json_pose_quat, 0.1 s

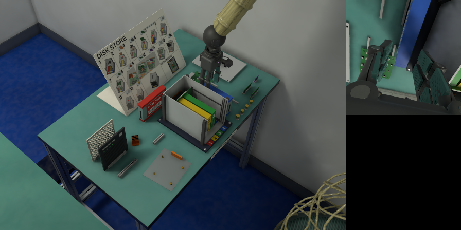R 654 -446 132, 0 0 -100, 56 83 0, 50. Base. Camera 699 627 1187, 6 -63 -77, -99 -10 0
{"arm": {"position": [0.654, -0.446, 0.132], "rotation": [0.002, 0.295, 0.955, 0.001], "gripper": 0.050}, "base": [0.000, 0.000, 0.000]}

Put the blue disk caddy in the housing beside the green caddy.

{"arm": {"position": [0.654, -0.445, 0.113]}}
